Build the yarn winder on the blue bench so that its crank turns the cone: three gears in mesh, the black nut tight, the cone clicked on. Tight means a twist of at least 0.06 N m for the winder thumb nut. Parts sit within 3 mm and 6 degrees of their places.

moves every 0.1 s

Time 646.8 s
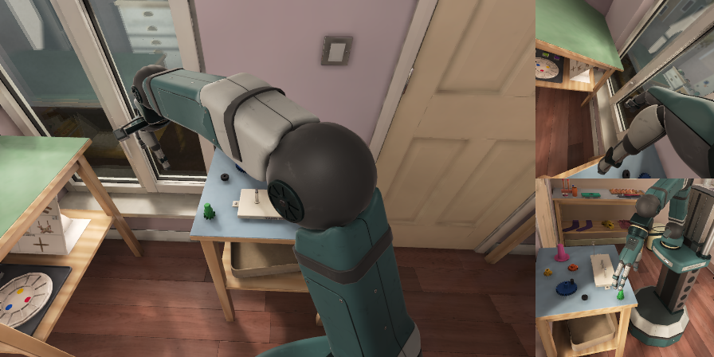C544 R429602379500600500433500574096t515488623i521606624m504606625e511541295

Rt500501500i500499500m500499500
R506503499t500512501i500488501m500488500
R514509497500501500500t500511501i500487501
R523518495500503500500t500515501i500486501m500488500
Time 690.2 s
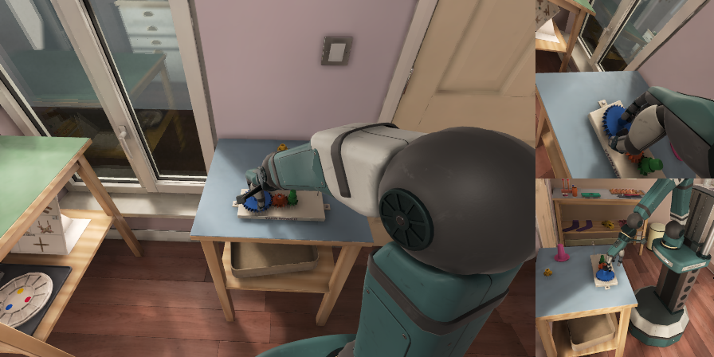C544 R491639373500600500463500593023t515520624i516573625m507544574e531533281

R498500506
R498500507i498506500
R499500507
R499500507i498507500
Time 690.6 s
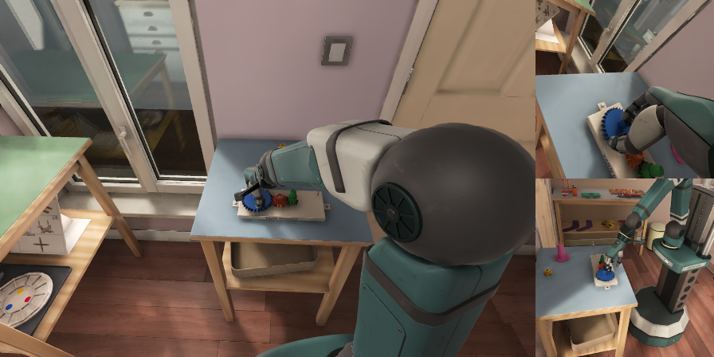C544 R490639375500600500463500593023t515520624i516573625m507544574e531534283

R500500507
R502500507i498503500
R502500506i498500500
R503500506i498498500
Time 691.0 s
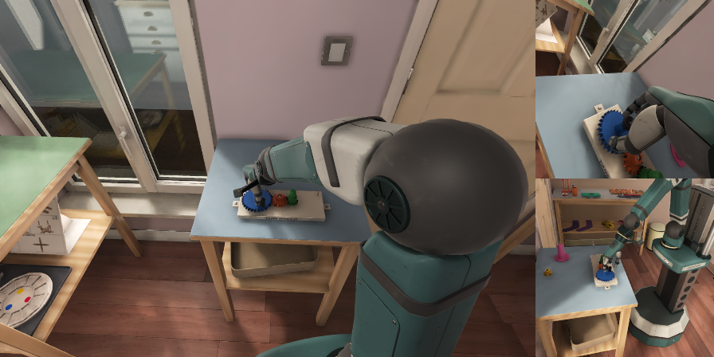C544 R489639377500600500463500593027t515520624i515580626m507544574e530534285

R504500506500501500500i499496500
R505500506499502500500i500495500
R506500505i500494500
R506500504500501500500
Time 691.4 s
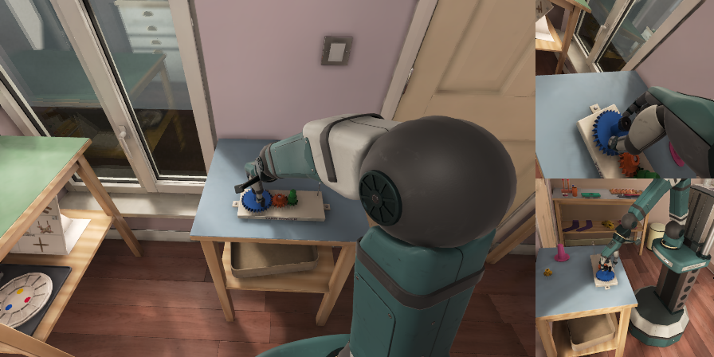C544 R490639380500600500465500594027t515520624i514579626m507544574e529535287

R506500502500501500500i501493499
R507500502500502500500i501493499
R507500501i501492499
R507500499500501500500i501492499
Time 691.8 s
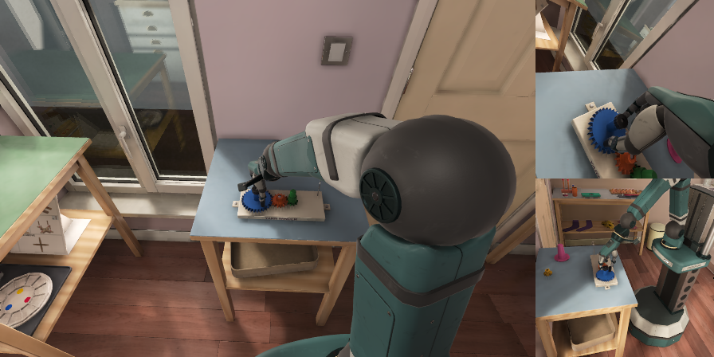C544 R493639381500600500467500594026t515520624i514577626m507544574e530535287

R507500498500501500500i501492499
R506500497500501500500i502491499
R506500495500501500500
R505500494i502491499
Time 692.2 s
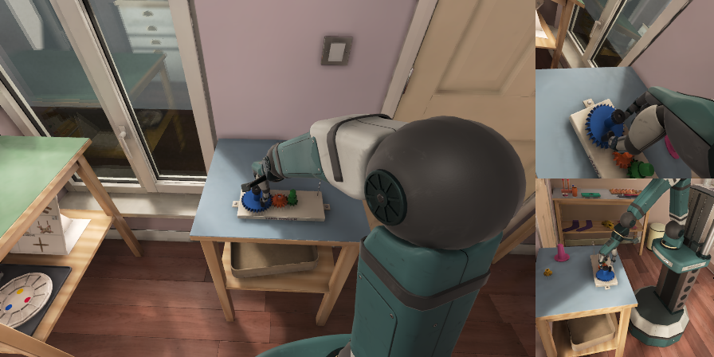C544 R495639380500600500468500595026t515519624i514577625m507544574e530534286

R503500494i502490499
R502500493500500500500
R501500493
R499499493
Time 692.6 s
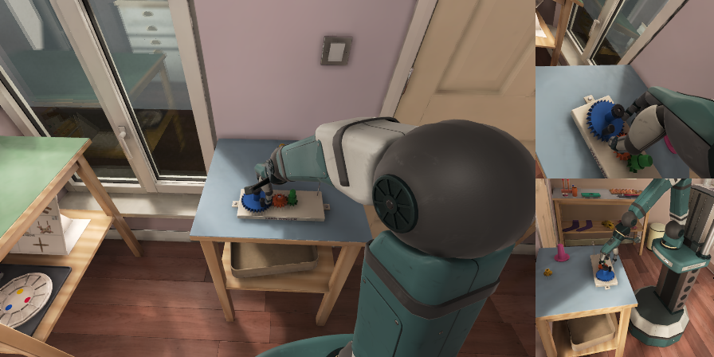C544 R497639378500600500469500595022t515519624i515569625m507544574e531534284

R499500493i501500500
R498500493500499500500i501502500
R497500493i501503500
R496500494500498500500i501503500
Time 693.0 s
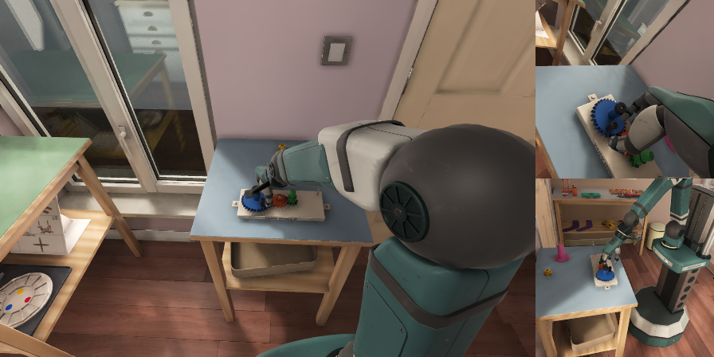C544 R497639376500600500469500595022t515520624i515571625m507544574e532534282

R494500494i501503501
R493500495500498500500i501503501
R491500496500498500500i501504501
R490501497500498500500i501505501
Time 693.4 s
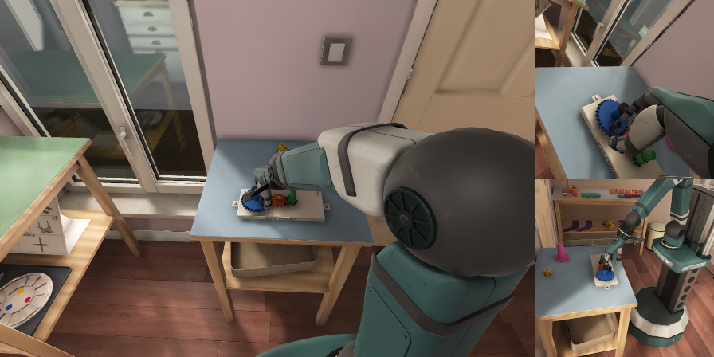C544 R495638374500600500467500594022t515520624i515569625m507544574e532533281

R491501498500498500500i501507501
R491501500499498499500i500509501
R491501502499498499500i500510501
R492501503500498500500i499511501
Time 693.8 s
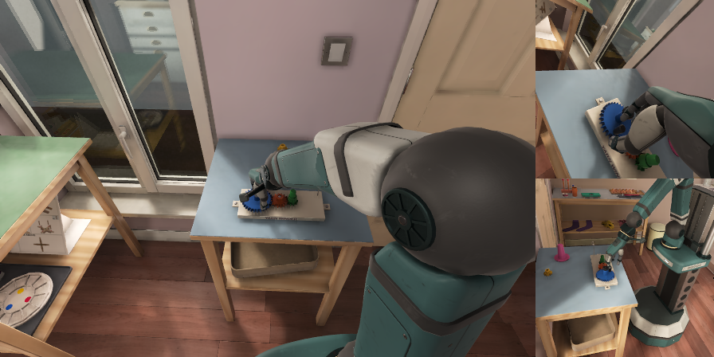C544 R493638373500600500465500594021t515520624i516568625m507544574e531533281

R492501504i499513501
R493501505500499500500i499514501
R495501506i499514501
R496501507i498515501
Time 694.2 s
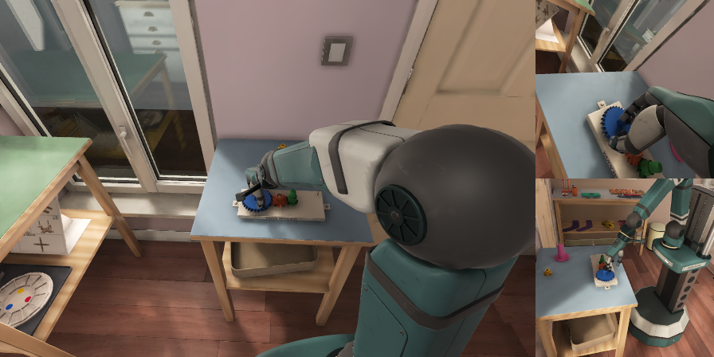C544 R491638374500600500464500593021t515520624i516569625m507544574e531534283

R497501509i498517501
R499501507
R500501505500500500500i497516500
Ri497517500
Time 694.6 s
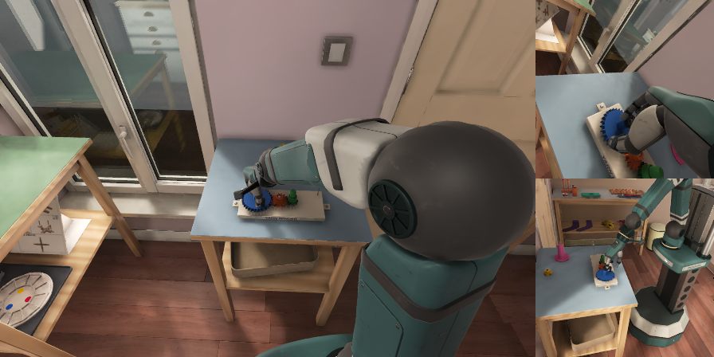C544 R489639376500600500463500593022t515520624i517571625m507544574e530534284

Ri496518500
hold
R496500499500499500500i498502500
R489499498500498500500i501490500
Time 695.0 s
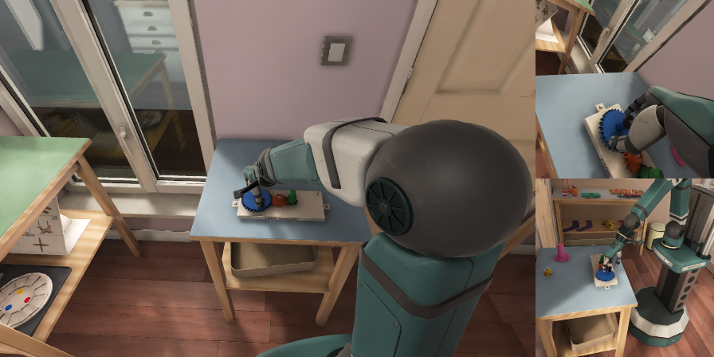C544 R489639376500600500462500593031t515520624i513588625m507544574e530534285

R492499506i502487500
R499500516500501500500i502489500
R508501519500503500500i501494500
R514500516500504500500
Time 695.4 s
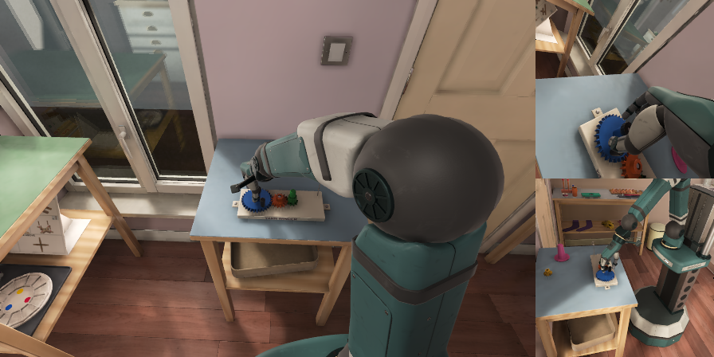C544 R488639381500600500463500593025t515519624i515576625m507544574e528535288

R512499509500503500500
hold
hold
hold
Rt499503500i500494500
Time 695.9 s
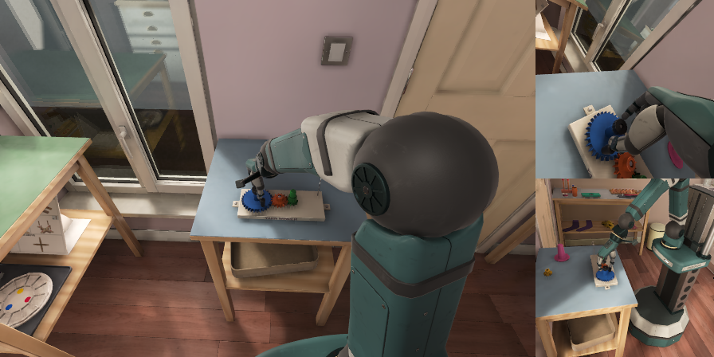C544 R491639383500600500466500594024t515520624i515574625m507544574e529535289

hold
Rt500504500i500494500
Rt500504500i500494500
Rt500504500i500494500
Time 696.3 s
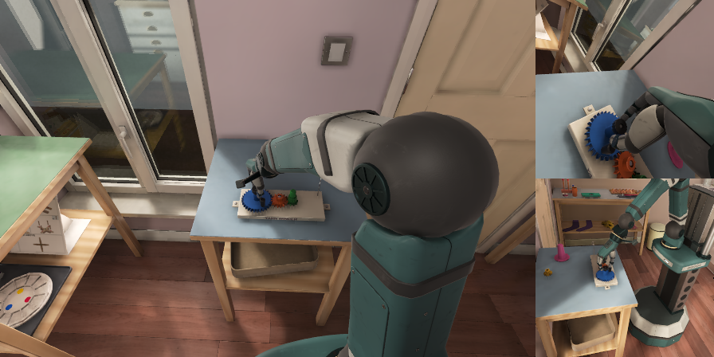C544 R491639383500600500466500594018t515523624i515569626m507544574e529535289

Rt500504500i500499500
Rt500504500
Rt500504500
Rt500504500
Rt500501500i500495499
Rt500504499i501491498m500500499
Rt501508498i502487497m500500497
Rt501510497
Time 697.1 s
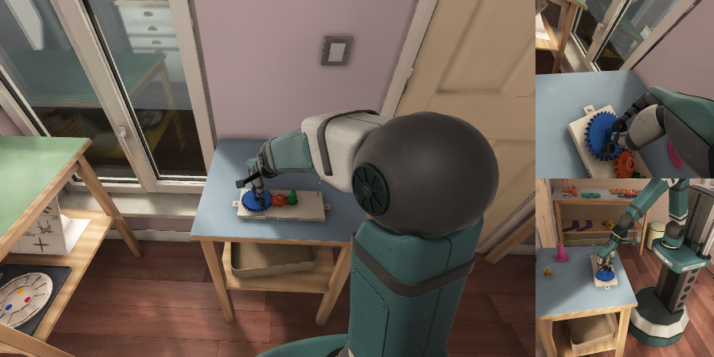C544 R491639383500600500466500594012t515528624i515567626m507544572e529535289

Ri502488497m500500497
Rm500500497
R500500500m500500497
Rm500500497
hold
Rm500500497
hold
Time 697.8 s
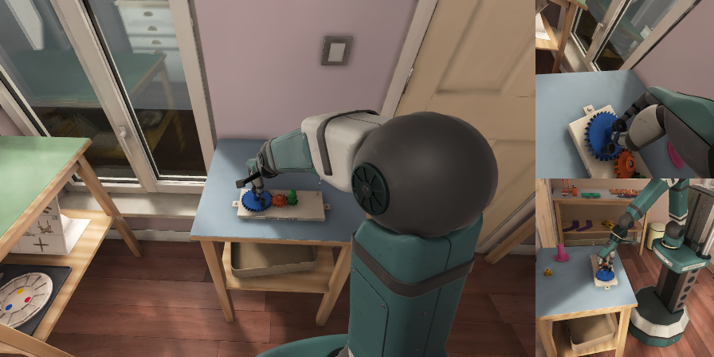C544 R491639383500600500466500594012t515528624i515566626m507544567e529536290

hold
Rm500500497
hold
hold
Rt501507498i501493498m500500502
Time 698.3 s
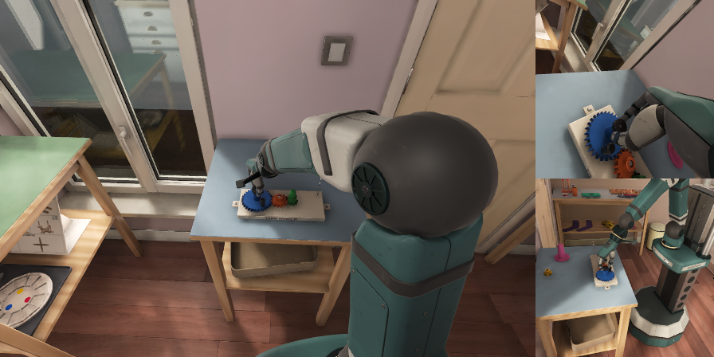C544 R491639383500600500466500594012t515528624i515566626m507544563e529536290

Rt500497500i500503500m500500504
Rt499495500i501505500m500500504
Rt494497500i506503500m500500503
Rt488501500i512499500m500500503
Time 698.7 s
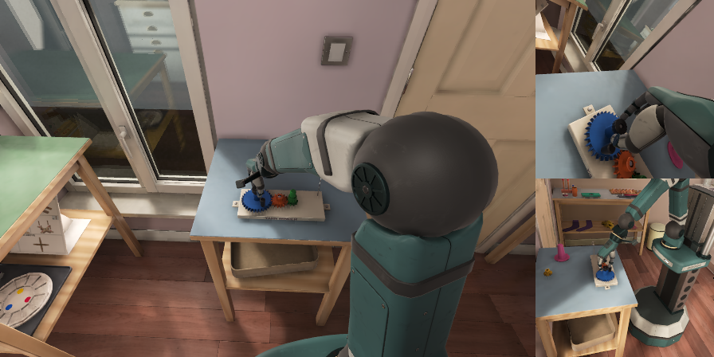C544 R491639383500600500466500594017t512525624i519570626m507544568e529536290

Rt484506500i515494500
Rt487508500i512492500m500500502
Rt495509500i504491500
Rt504511499i497489498m500500501
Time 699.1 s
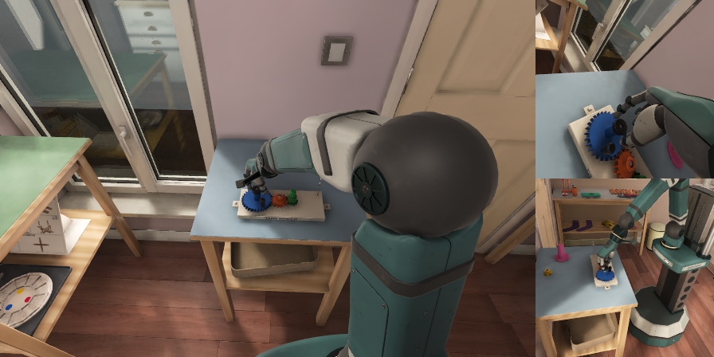C544 R491639383500600500466500594005t498533624i532562626m507544570e529536290

Rt509513499i493488497m500500501
Rt510507500
Rt510506500i495492498m500500501
Rt510506499i494493497
Rt511506498i493493497
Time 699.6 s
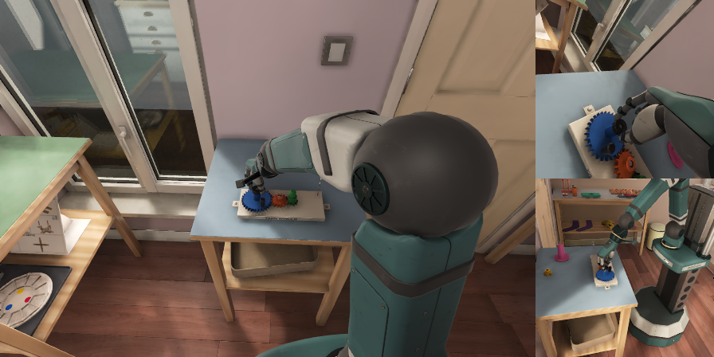C544 R491639383500600500466500594002t502535624i529560626m507544571e529536290

Rt512506498i492493497
Rt514506498i492493497
Rt516507498i493492497m500500501
Rt517508498i494491497
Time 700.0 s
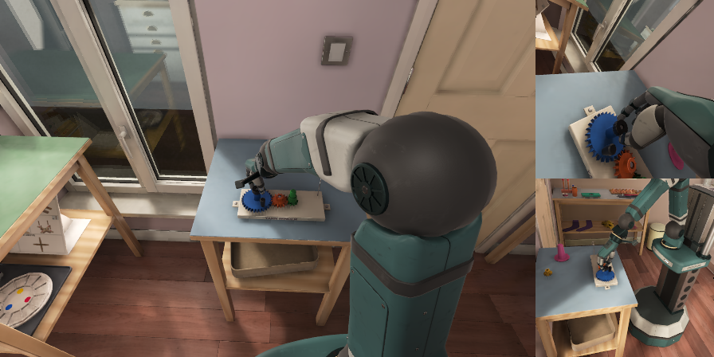C544 R490639383500600500465500594006t502533623i520564626m507544571e529536289

R502499499500501500500t517508498i496490497
Rt513507498i498491497
Rt513501500i499497499
Rt513494501i498504500
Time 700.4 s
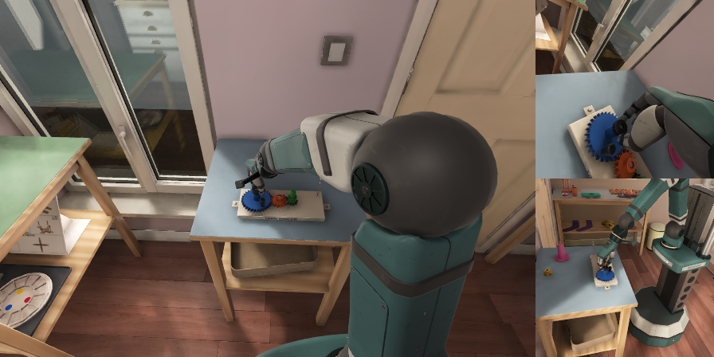C544 R490639383500600500466500594008t504531622i516565626m507544572e528536289

Rt513493502i498506500
hold
R502500501t501497500
Ri501501500
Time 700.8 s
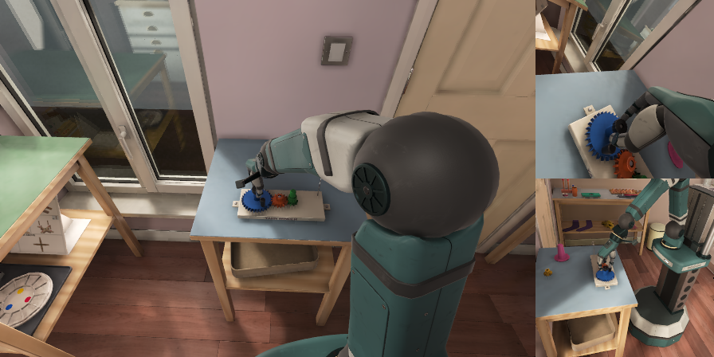C544 R491639383500600500466500594018t517524624i514571626m507544572e529535289

Rt498499500
Rt500500501i500499500
Rt499499501m500500502
hold
Rt499496500i500503500
Rt500489500i501511500m499500501
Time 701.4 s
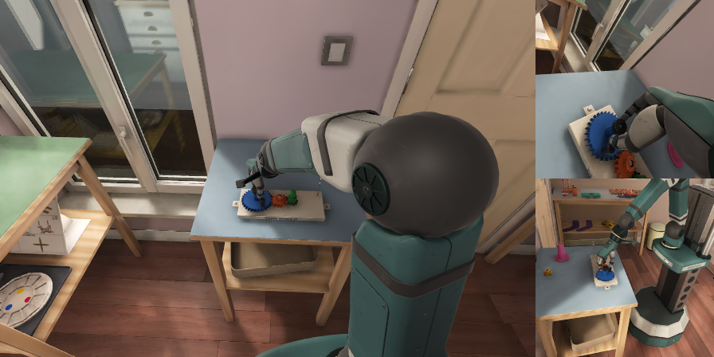C544 R491639383500600500466500594021t515521625i515572626m507544574e529535289

R500498500
R503492503500501500500
R507485507500502500500
R519482517500505500500
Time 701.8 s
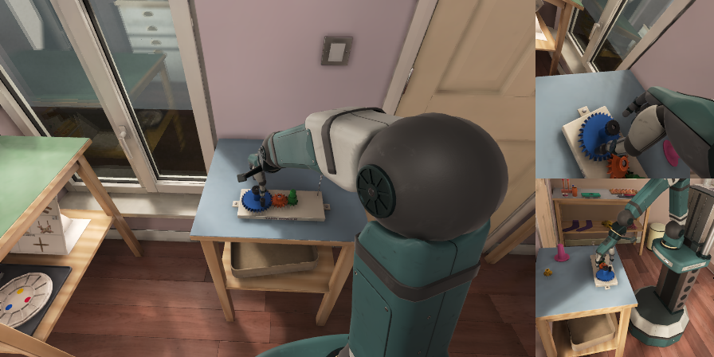C544 R493634386500600500468500595035t515512625i516581626m506543574e529535289

R531484528500508500500
R538488535500510500500
R541490538500511500500
R543492538501510500500
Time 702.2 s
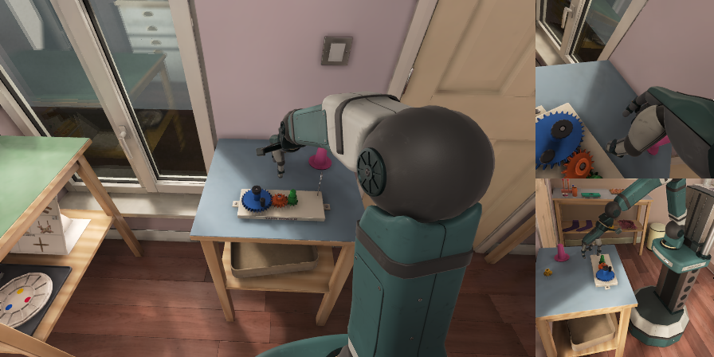C544 R509629400500600499483501598035t515512625i516581626m506543574e531537294

R544494538501510500500
R544495538500509500500
R544496538500509499500
R544498538501508499500
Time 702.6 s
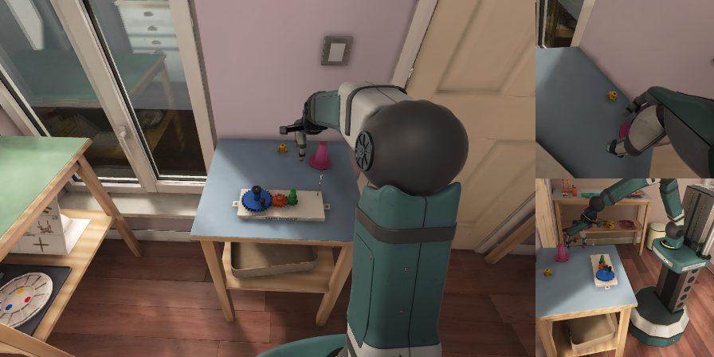C544 R527627416500600499496501600035t515512625i516581626m506543574e535541304

R544500538501508500500
R542502537501507500500
R539504534501506500500
R530507526501505500500
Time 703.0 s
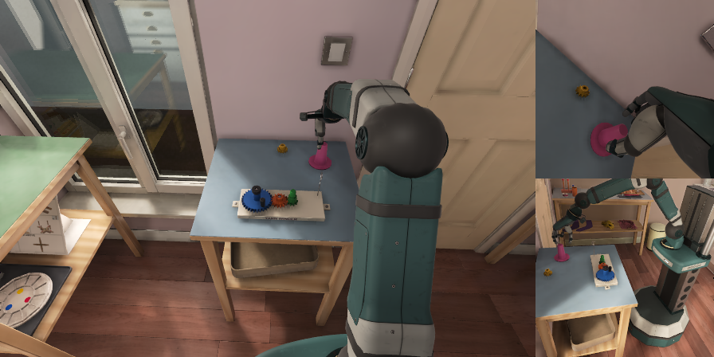C544 R543628431500600500506500600035t515512625i516581626m506544574e539548317

R521509517500503500500
R511506508
hold
R501500500501500500500
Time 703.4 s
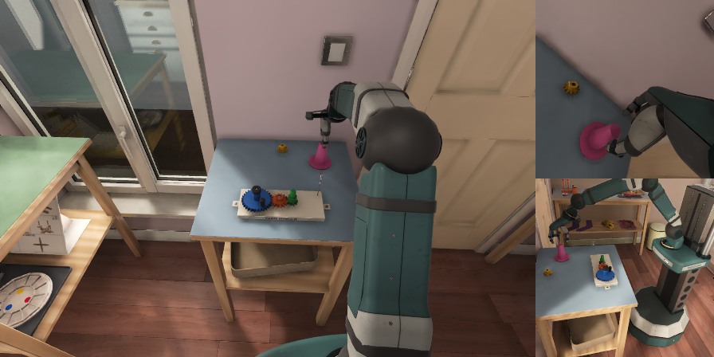C544 R547630434500600500508500600035t515512625i516581626m506544574e541552321

hold
R500501500t500507500i500496500
R500506500
R500512500t500507500i500495500
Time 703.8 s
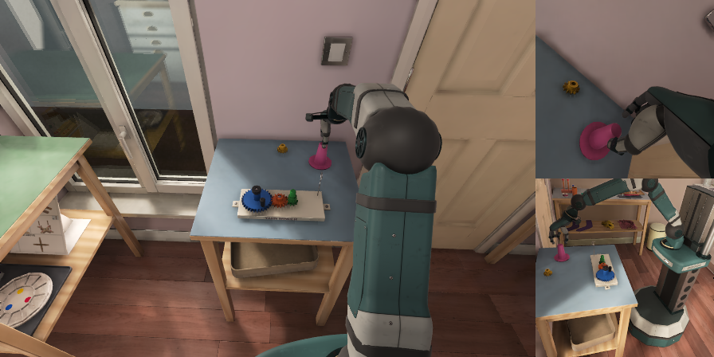C544 R547632435500600500508500600028t515518625i516578626m506544574e542552322

R500518500t500505500i500495500
R500520499t500505500i500494500
R500517499i499494500
R500512500t499505500i499494500
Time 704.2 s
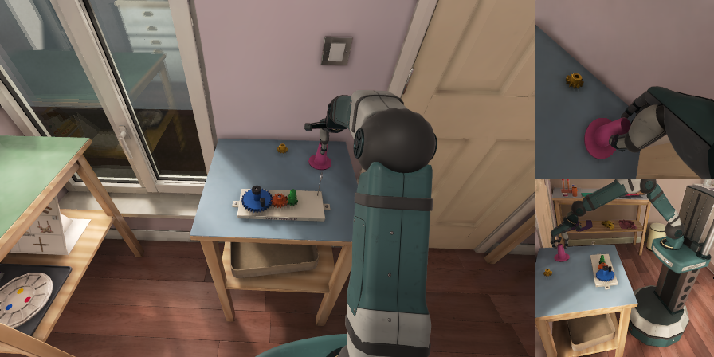C544 R547640434500600500508500600020t516523625i515572626m506543574e542554323

R500506500t499505500i499494500
R500502500t500506499i500493499
Rt500502499i500497499
Rt501514496i502485496m500500499
Rt503528491i505472490m500500497
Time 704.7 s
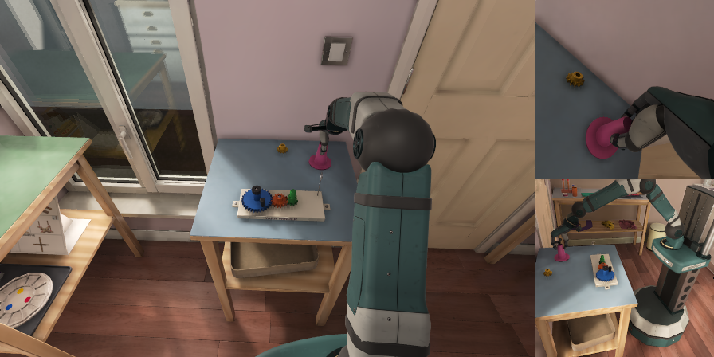C544 R547641434500600500508500600016t515525624i515569625m506543574e542554324

Rt505539484i507462483
Rm500500497
Rm500500497
Rm500500497
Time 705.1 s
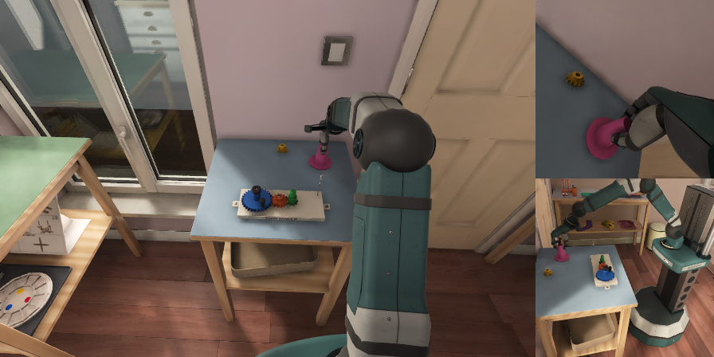C544 R547641434500600500508500600013t515527624i515567625m506544570e542554324

Rm500500497
R500499500
R498493499t505537483m500500497
R495485496500499500500
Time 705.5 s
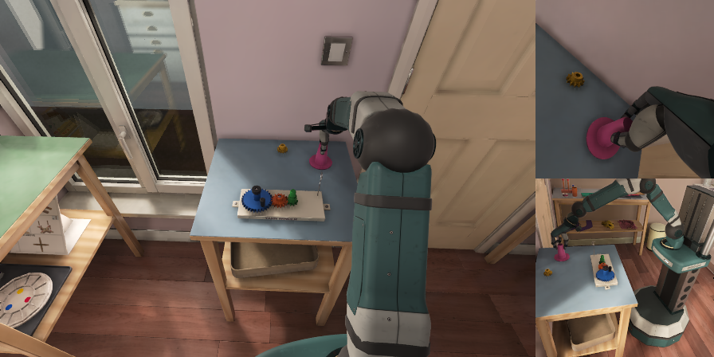C544 R547640434500600500508500600013t515527624i515567625m506544568e542554323

R485480489500497500500m500500497
R475478481500496500500
R469478473500495500500m500501498
R468479468500494500500
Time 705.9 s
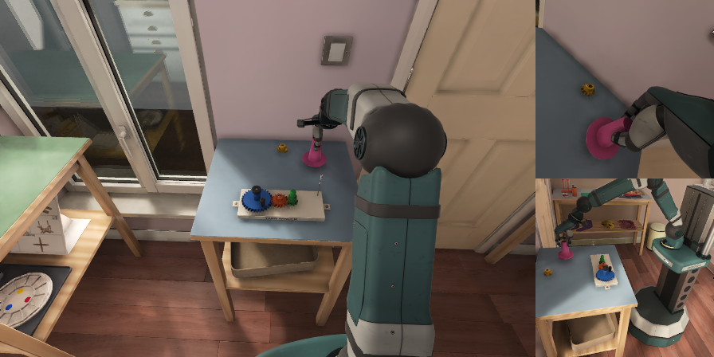C544 R538631427500600500503500600013t515527624i515567625m506544564e538547315

R469481464499494500500
R471482462499495500500
R473484459499495500500
R476485457500495500500
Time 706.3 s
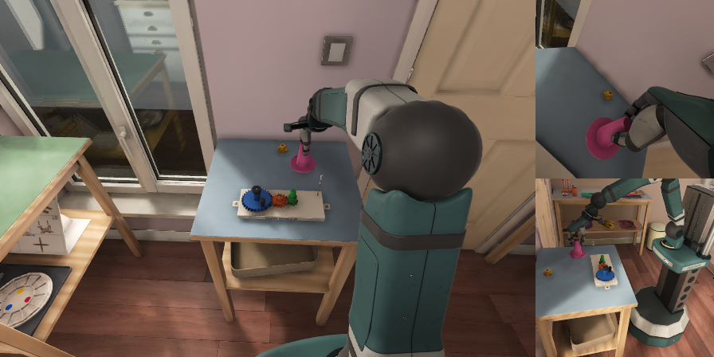C544 R527624413500600500496500600013t515527624i515567625m506545564e535539300

R480487455500495500500
R483488453499496500500
R487492454499497500500
R491496458499497500500
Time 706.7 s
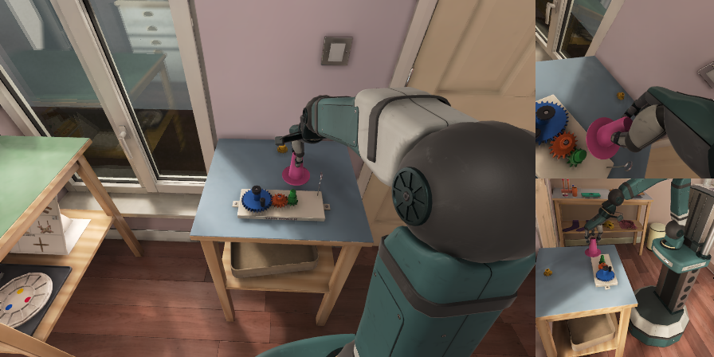C544 R519618391500600501488499599013t515527624i515567625m506545564e535533281

R495503469
R498508482
R499507493
R499503498499500500500
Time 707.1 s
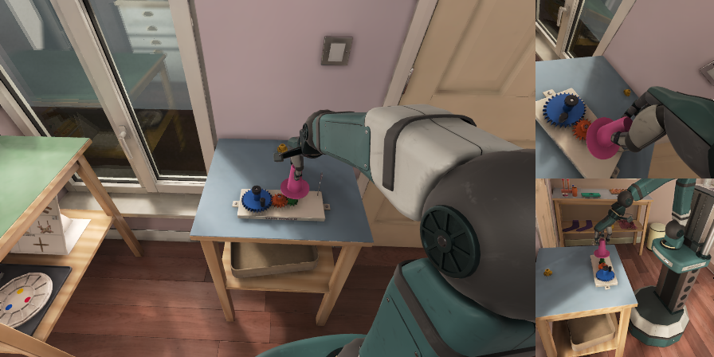C544 R518620382500600500487500599013t515527624i515567625m506545564e536532274

hold
hold
R500500500
R499502500
R498504500
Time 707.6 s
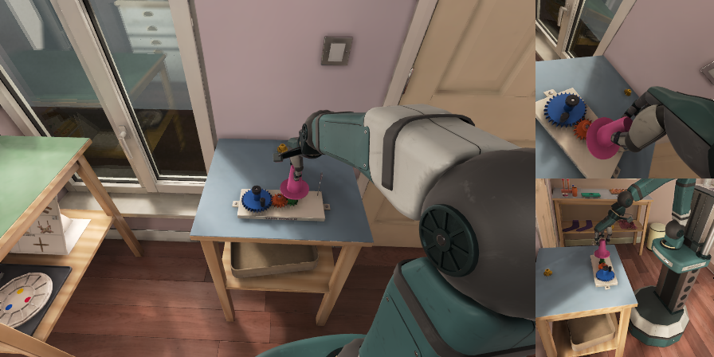C544 R517621382500600500486500599013t515527624i515567625m506545564e536532274

R498505500500499500500
R499505500
R500505500
R500505500
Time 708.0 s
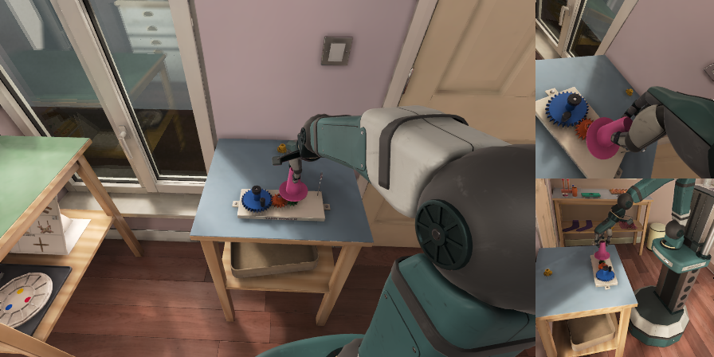C544 R517623382500600500486500599013t515527624i515567625m506545564e536532275

R500505500
R500505500
R501506500
R501506500
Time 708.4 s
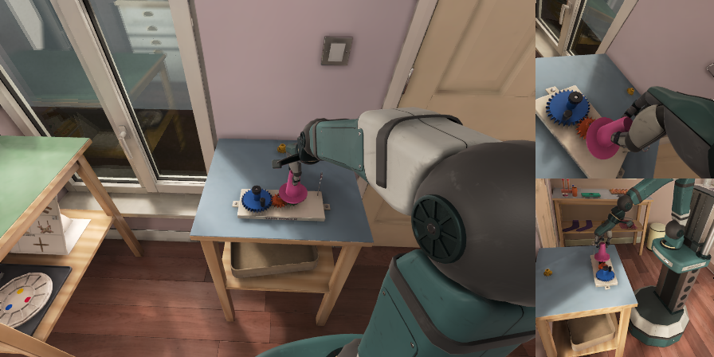C544 R517625382500600500486500599013t515527624i515567625m506545564e536533276

R500505500
R500505500
R500505500
R501505500
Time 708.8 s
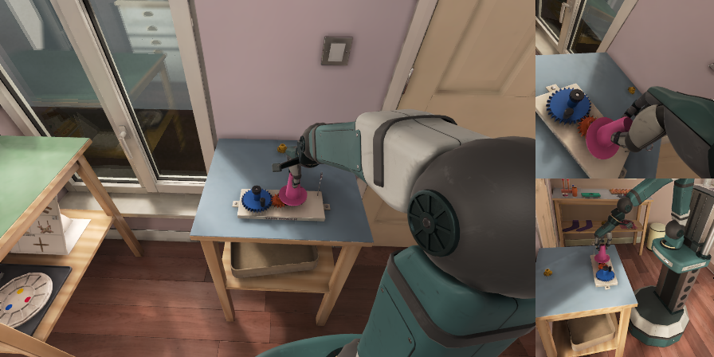C544 R517628382500600500486500599013t515527624i515567625m506545564e535533278

R500505500
R500507499
R500509500
R500511500
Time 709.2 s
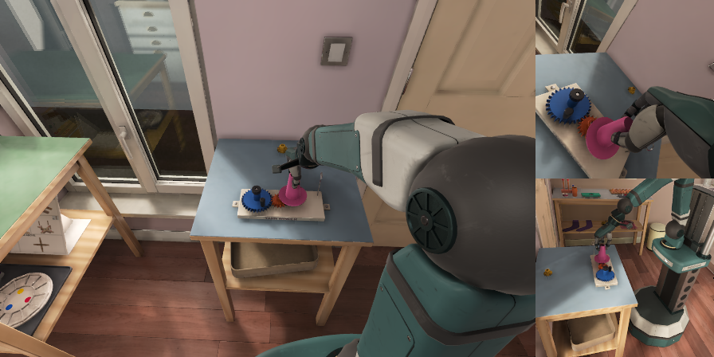C544 R517628383500600501486499599014t515527624i515567625m506545564e535533278

R500513500
R500514499
R500516499
R500518499
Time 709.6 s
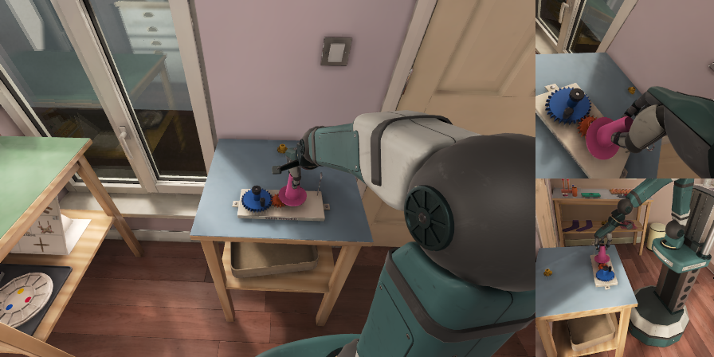C544 R517629383500600501486499599014t515527624i515567625m506545564e535533279

R500520499
R500522499
R500501502500500500500
hold
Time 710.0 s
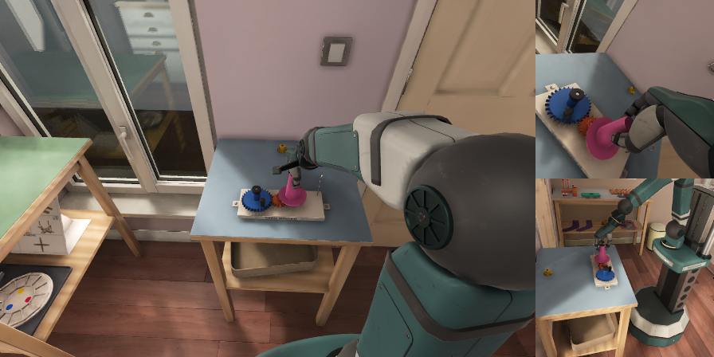C544 R517628383500600501486499599014t515527623i515566625m506545564e535533279

hold
hold
hold
hold
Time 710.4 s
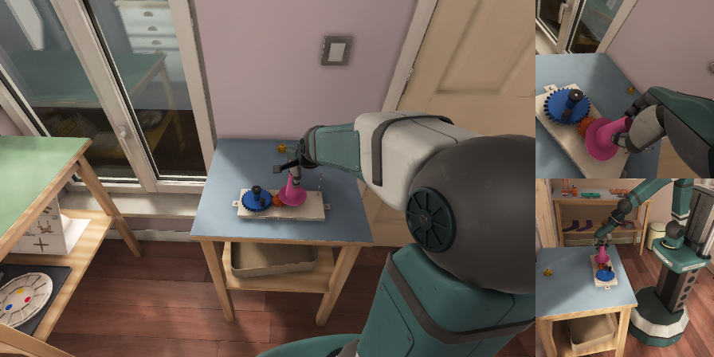C544 R517628383500600502486498599014t515527623i515566625m506545564e535533278

Rt504532488i506469487m500501499
Rt501514496i502486496m500500499
Rt500499500i500501500m500499500
R500502501t500497500i500503500m500499501
Rt500496500i500505500m500500501
R500500500t500486500i500514500m500500504
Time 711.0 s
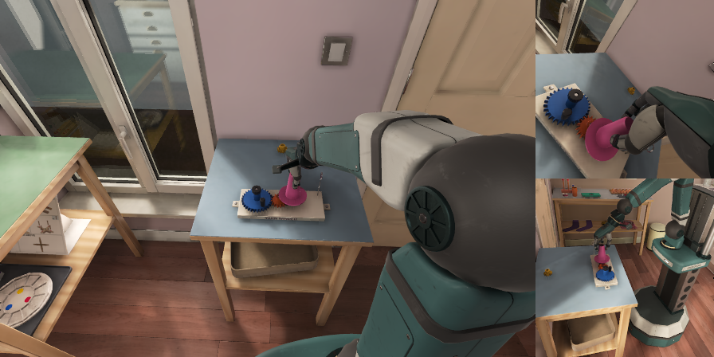C544 R517629383500600501486499599019t515523624i515570625m506544564e535533278

R500492500t500476500i500522500m500500506
R500482499t500482500i500517500m500499507
R500472495499500500500t500491500m500500506
R499466490m500500505
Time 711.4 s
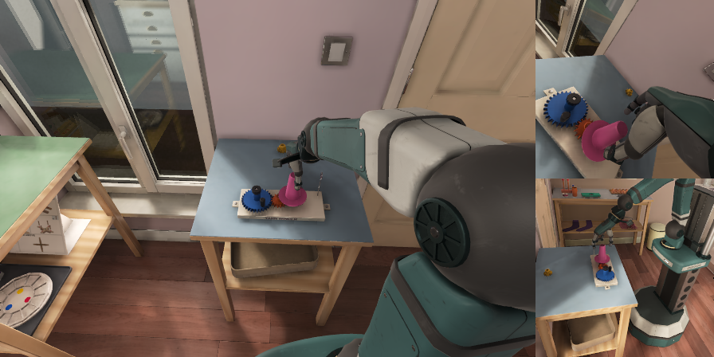C544 R517624383500600501486499599048t515504624i515589625m506544570e536532274

R499468481499499500500
R499474474499498500500
R499483476m500500501
R499490482499499500500
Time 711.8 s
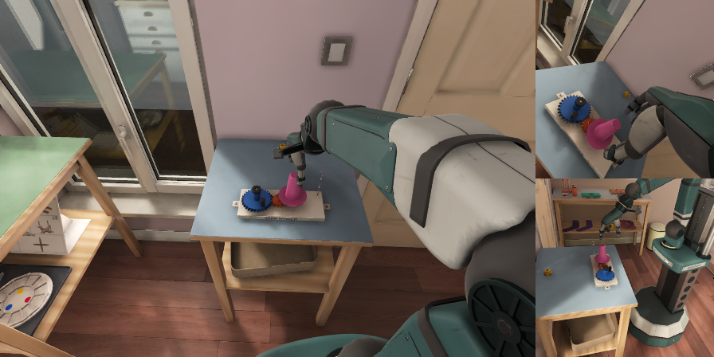C544 R516611373500600500484500599048t515504624i515590625m506544574e538532262

R499496491
hold
R500500500
hold
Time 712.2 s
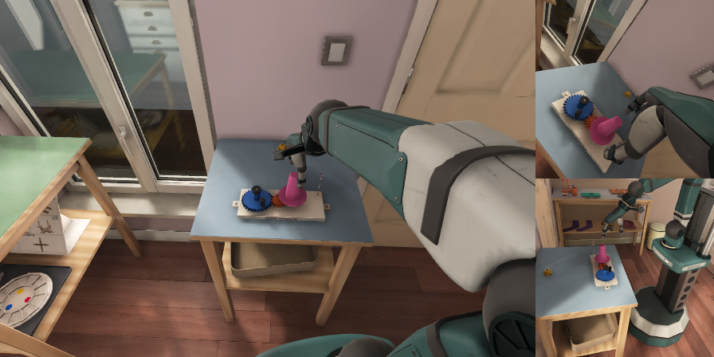C544 R516610371500600500484500599048t515504624i515590625m506544574e538532259

hold
hold
hold
hold
